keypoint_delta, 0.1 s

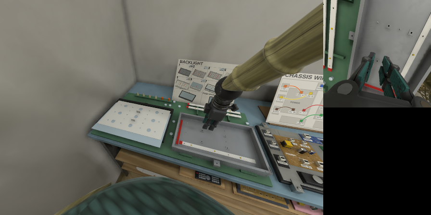R 240 433 352, 2 99 11, -28 12 -95, 23. Base. Head 30 42. Camera 521, 0 67 74, 100 0 0

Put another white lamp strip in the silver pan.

R514501546506496514507501514 B500500500
